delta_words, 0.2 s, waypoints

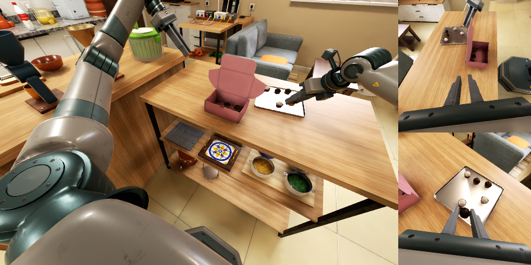R 413 371 528, -8 82 57, 99 1 13, 32. L -55 227 697, 60 79 -15, -23 0 -97, 20. Base. Camera 442, 0 74 67, 100 0 0

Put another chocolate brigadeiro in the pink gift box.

R left 56 up 20 near 22 tipnear 1 cw 6 tipleft 1 close 2 L right 0 B500500500
